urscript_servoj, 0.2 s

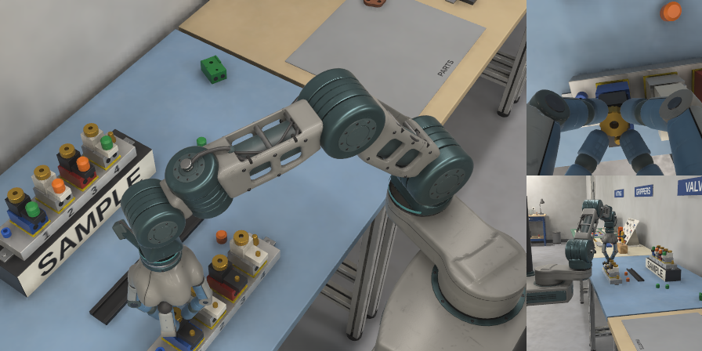R joints 20 -82 36 73 -1 71 -155, 437 351 110, -1 0 -100, -80 -60 1, 23, tips 0 -21 158, 21 0 158, 0 21 158, -21 0 158. Torso joints 577. Base. Camera -19 742 1149, 37 -52 -77, -82 -57 0
servoj([0.3524, -1.4230, 0.6232, 1.2797, -0.0110, 1.2425, -2.7060])
rq_move(218)
set_thumb([0.000, -0.021, 0.158])
set_index([0.021, 0.000, 0.158])
set_middle([0.000, 0.021, 0.158])
set_ring([-0.021, 0.000, 0.158])
set_torso([0.577])
set_base([0.000, 0.000, 0.0000])

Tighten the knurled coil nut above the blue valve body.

servoj([0.3505, -1.4210, 0.6236, 1.2795, -0.0109, 1.2426, -2.6818])
rq_move(255)
set_thumb([0.000, -0.009, 0.153])
set_index([0.006, 0.000, 0.151])
set_middle([0.000, 0.005, 0.150])
set_ring([-0.008, 0.000, 0.151])
